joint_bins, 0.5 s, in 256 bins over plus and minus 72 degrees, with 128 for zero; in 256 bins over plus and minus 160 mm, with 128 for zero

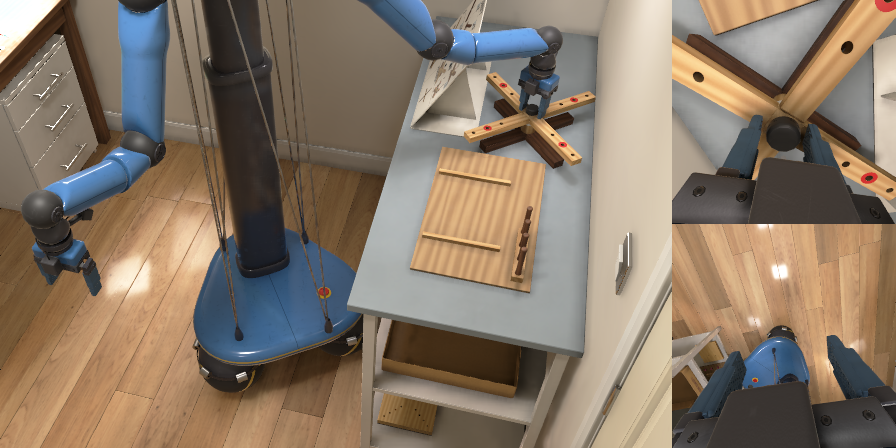R joints 45 12 101 0 -113 -7, 377 -513 978, 0 0 -100, -62 -79 0, 94. L joints 83 34 53 0 -86 -146, 148 760 896, 0 1 -100, -89 -46 0, 48. Torso joints 792. Base. Camera 1509 -334 2229, -64 23 -73, 36 93 -1

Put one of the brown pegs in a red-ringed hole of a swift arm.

128 128 128 128 128 128 255 127 126 137 128 119 130 131 128 128 128 128
